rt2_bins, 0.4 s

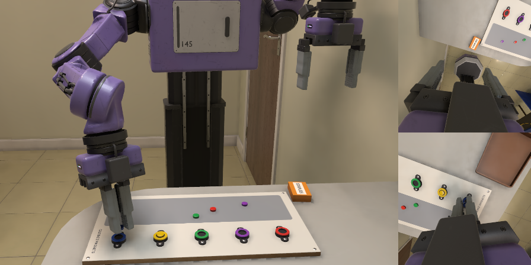R 696 -252 36, 23 11 -97, 41 -91 -1, 11. L 561 161 230, 0 0 -100, 0 -100 0, 94. Camera 1230 -215 379, -93 16 -33, 17 99 0

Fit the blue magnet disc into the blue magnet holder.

0 128 128 126 128 128 128 255 128 128 128 128 128 128 0
